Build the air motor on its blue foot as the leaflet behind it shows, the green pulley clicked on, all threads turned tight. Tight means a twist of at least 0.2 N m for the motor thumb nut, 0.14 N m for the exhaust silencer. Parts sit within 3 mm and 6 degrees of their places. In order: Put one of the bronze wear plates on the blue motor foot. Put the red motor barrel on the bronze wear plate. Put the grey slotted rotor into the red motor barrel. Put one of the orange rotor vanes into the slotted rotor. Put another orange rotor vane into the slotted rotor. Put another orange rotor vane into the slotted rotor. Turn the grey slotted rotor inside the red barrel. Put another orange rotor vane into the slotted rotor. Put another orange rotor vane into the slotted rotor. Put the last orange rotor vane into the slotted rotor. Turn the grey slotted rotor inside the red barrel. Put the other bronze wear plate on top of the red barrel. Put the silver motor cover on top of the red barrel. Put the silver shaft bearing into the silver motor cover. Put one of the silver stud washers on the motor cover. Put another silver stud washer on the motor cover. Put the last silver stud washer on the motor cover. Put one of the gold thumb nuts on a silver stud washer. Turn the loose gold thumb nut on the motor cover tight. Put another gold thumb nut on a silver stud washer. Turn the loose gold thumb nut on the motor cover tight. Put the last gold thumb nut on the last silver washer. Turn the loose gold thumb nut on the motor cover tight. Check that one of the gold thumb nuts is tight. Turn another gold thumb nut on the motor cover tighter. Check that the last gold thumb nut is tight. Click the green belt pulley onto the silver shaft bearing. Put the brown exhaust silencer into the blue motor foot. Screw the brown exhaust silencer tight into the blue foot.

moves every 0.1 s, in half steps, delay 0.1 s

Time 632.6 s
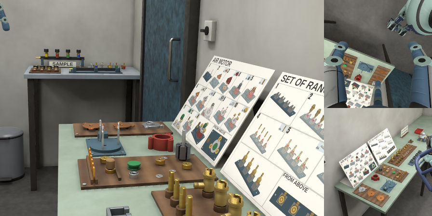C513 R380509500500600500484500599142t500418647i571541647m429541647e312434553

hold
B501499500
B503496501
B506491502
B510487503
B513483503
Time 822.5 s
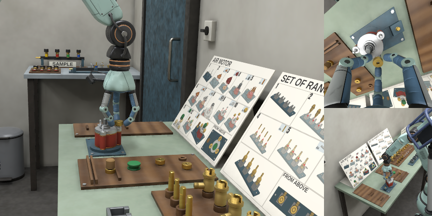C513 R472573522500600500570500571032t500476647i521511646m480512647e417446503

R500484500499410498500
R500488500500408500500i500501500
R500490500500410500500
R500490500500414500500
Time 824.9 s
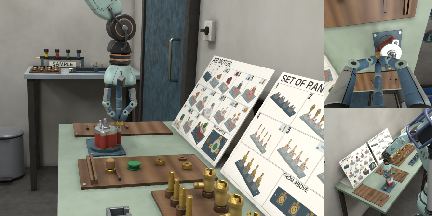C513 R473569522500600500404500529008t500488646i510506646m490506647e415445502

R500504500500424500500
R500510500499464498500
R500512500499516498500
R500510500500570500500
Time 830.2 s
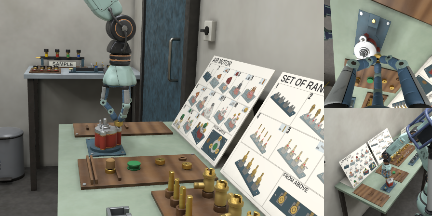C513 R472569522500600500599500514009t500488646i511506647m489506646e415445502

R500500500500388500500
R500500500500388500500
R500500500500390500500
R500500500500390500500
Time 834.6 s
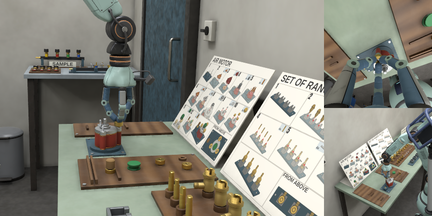C513 R473570522501600500424500435008t500488646i510506646m490507646e415445502

hold
hold
R500504500
R500498500500494500500
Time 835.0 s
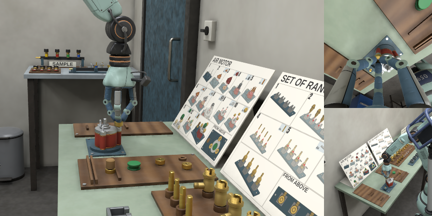C513 R473570522501600500413501450008t500488646i510506646m490507646e415445502

R500498500500456500500i503504502m496499502
R499500498500414500500i502501501
R499500498500392500500i499496499m499500500
R500500500500388500500i498495498m501501500
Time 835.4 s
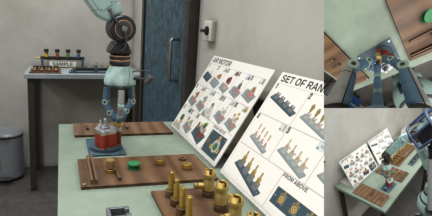C513 R473570522501600500434500425013t500488646i512511648m487505648e415445502

R500500500500388500500
R500500500500390500500m502500499
R500500500500388500500m502500499
R500500500500386500500
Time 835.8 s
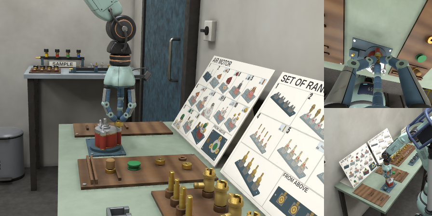C513 R472570522500600500512500401010t500488646i511507647m488506648e415445502

R500500500500390500500
R500502500500388500500
R500502500500388500500
R500500500500390500500
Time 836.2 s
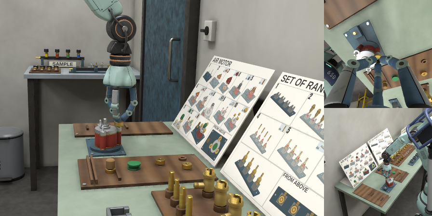C513 R472570522500600500583500444009t500488646i511507646m489506647e415445502

R500500500500386500500
R500500500500386500500
R500500500500390500500
R500500500500390500500
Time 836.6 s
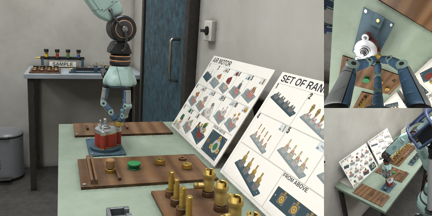C513 R472570522500600500597500525009t500488646i511507646m489506647e415445502

R500500500500388500500
R500500500500388500500
R500500500500388500500
R500500500500386500500
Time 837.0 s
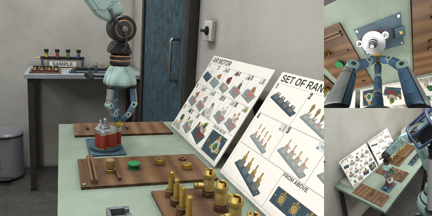C513 R472570522500600500547500588009t500488646i511507646m489506647e415445502

R500500500499388498500
R500500500499388498500
R500500500500390500500
R500500500500390500500
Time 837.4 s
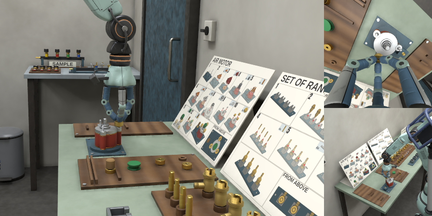C513 R472570522500600499463501593009t500488646i511507646m489506647e415445502

R500500500500390500500
R500500500500386500500
R500502500500388500500
R500502500500396500500
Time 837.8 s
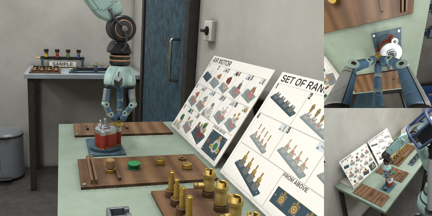C513 R472570522500600500406500535009t500488646i511507646m489506647e415445502

R500506500500436500500
R500512500500484500500
R500512500500542500500
R500510500500588500500
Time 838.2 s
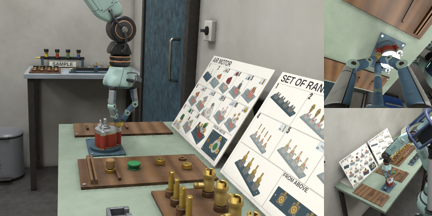C513 R472570522500600500401500488009t500488646i511506646m490505646e416445502

R500510500500612500500
R500510500500616500500i499501501
R500510500498614501500
R502510499498614501500
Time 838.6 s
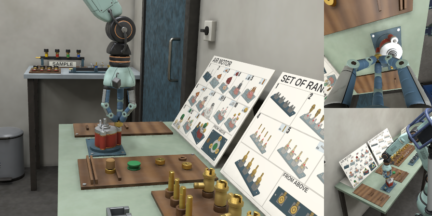C513 R472570522501600500418500558008t500488646i511505646m491506646e415445502

R502510499500614500500
R500510500500616500500i499503501m498501501
R500510500500614500500i499503502m498501502
R502510499500614500500
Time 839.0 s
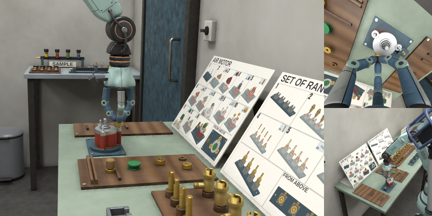C513 R472570522500600500488500599007t500488646i511504646m490505646e416445502

R502510499500616500500i499504502
R502510499498616501500
R502512499499616503500m498502501
R500512500500616500500i500505501
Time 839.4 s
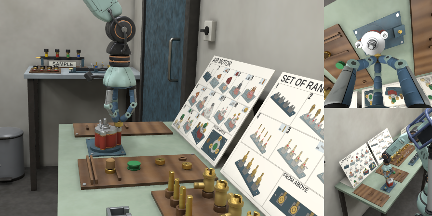C513 R472570522500600500566500575007t500488646i510504646m490505646e416445502

R500512500500614500500
R502510499500614500500i500506502m498503502
R502510499501614502500
R500510500501616502500i500507502
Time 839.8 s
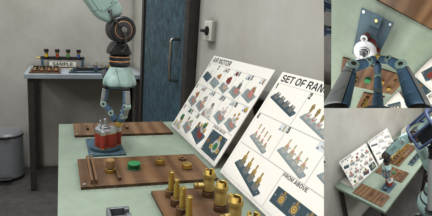C513 R472570522500600500600500500007t500488646i510504646m490505646e416445502

R500510500500614500500i501507502
R500512500500616500500
R500512500501614502500i502507502
R502512499501616502500
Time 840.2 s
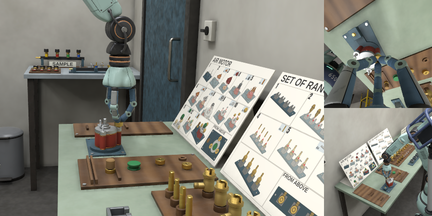C513 R472570522501600500566499425007t500488646i509505646m489506646e415445502

R502512499501616502500
R500512500500614500500i502507502
R500512500500616500500
R499512498500616500500i503507502
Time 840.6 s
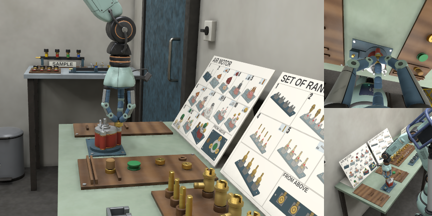C513 R472570522500600500488500401008t500488646i509506646m490507646e416445502

R501512497500616500500
R499512498500606500500
R499512498500570500500
Ri502506502m497500502
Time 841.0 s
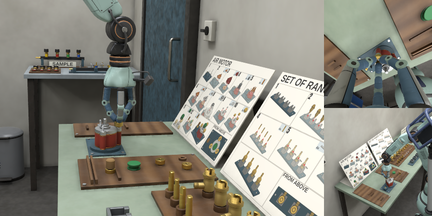C513 R473570522501600500418501442008t500488646i510506646m490507646e416445502

hold
hold
R499504498
R499498498500494500500i503505502m497499502
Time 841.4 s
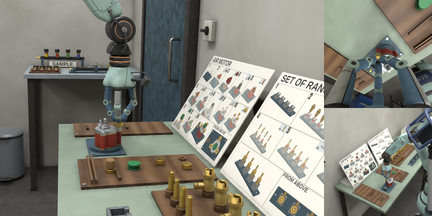C513 R473570522501600500413501450008t500488646i510507646m490507646e415445502

R500498500500456500500
R500500500500412500500i502500501
R500500500498392501500i499496499
R499500498498388501500i498495498m501501499
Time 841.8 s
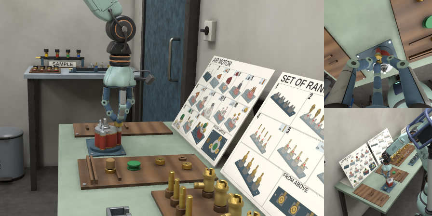C513 R473570522501600500442500418012t500488646i513511648m487505648e415445502

R500500500500386500500
R500500500500386500500m502500499
R500500500500388500500
R500500500500390500500
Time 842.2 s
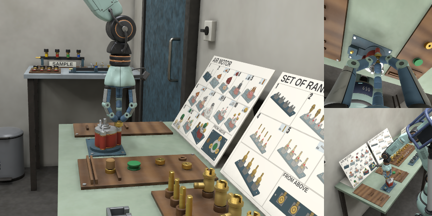C513 R472570522500600499523499403009t500488646i511506646m489506647e415445502

R500500500500388500500
R500502500500388500500
R500502500501388502500
R500500500500388500500
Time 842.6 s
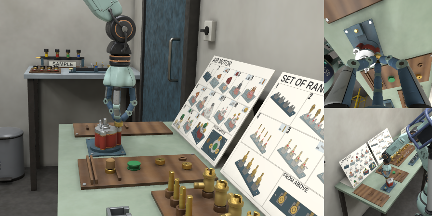C513 R472570522500600500588500453009t500488646i511506646m490506647e415445502

R500500500500388500500
R500500500500390500500
R500500500500388500500
R500500500500388500500
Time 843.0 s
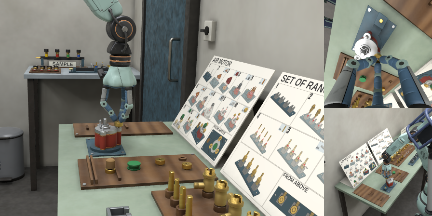C513 R473570522500600500594500535009t500488646i511506646m490506647e415445502

R500500500498388501500
R500500500500390500500
R500500500500386500500
R500500500500388500500
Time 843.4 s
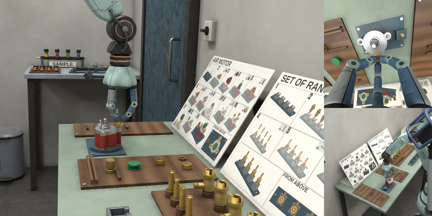C513 R472570522500600500537500593009t500488646i511506646m490506647e415445502

R500500500500388500500
R500500500500386500500
R500500500499390498500
R500500500499388498500
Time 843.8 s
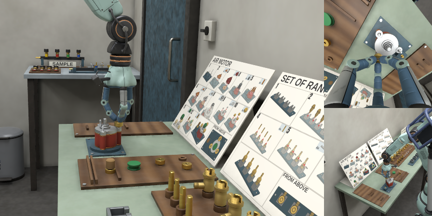C513 R472570522500600500454500589009t500488646i511506646m490506647e415445502

R500500500500388500500
R500500500500388500500
R500502500500386500500
R500502500500394500500
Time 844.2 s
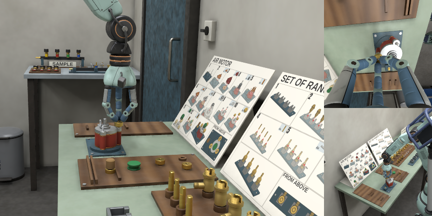C513 R473570522501600500403501525009t500488646i511506646m490506647e415445502

R500506500500434500500
R500512500500486500500
R499510498500544500500
R499510498500590500500
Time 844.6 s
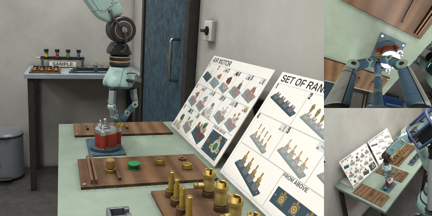C513 R472570522500600500400500492008t500488646i511505646m490505646e416445502

R500510500500608500500i499501501m499501501
R500510500500616500500i499502501
R500510500500616500500
R500510500500614500500m498501501
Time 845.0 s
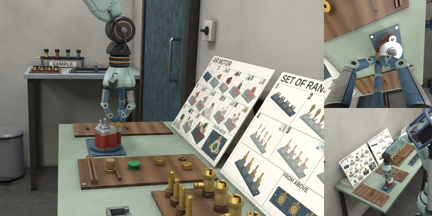C513 R472570522501600500425501566007t500488646i511504646m491506646e416445502

R501510502501614502500i499503501
R501510502501616502500i499503502m498501502
R502510499498614501500i499504502
R502510499498614501500i499505502m497502502
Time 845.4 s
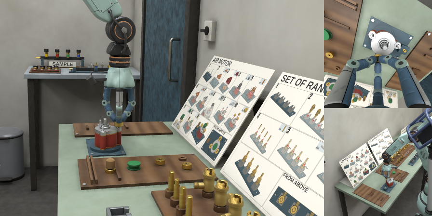C513 R472570522500600500499500600007t500488646i510504646m490505646e416445502

R503510501500614500500
R503510501500614500500i499505502
R502510499500612500500i499506502m497502502
R502510499500616500500
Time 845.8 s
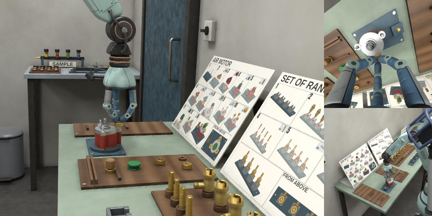C513 R472570522500600500573500568007t500488646i510504646m490505646e416445502

R502510499500618500500i500507502
R502510499500616500500
R502510499501614502500i500508502m497503502
R502510499501614502500
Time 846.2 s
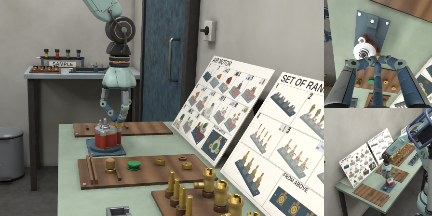C513 R472570522501600500599499490007t500488646i509504646m490505646e416445502

R502512499498616501500i501508502
R500512500498616501500
R500510500500616500500i502509502
R501512497500616500500
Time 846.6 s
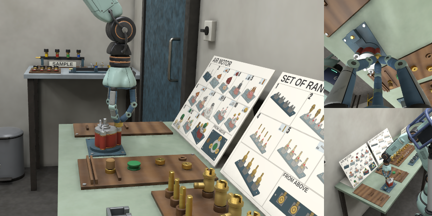C513 R472570522500600500558499419007t500488646i509505646m490506646e416446503

R501512497501616502500m497503502
R500510500501614502500
R500510500500616500500i503506503m497503503
R499512498500616500500i504506503
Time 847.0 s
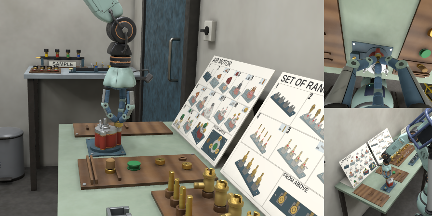C513 R473571522500600500478500402008t500488646i509508646m490507646e416446502

R499512498500616500500i504505503
R499512498500606500500
R500512500500568500500i504504503m496502503
R500512500500526500500
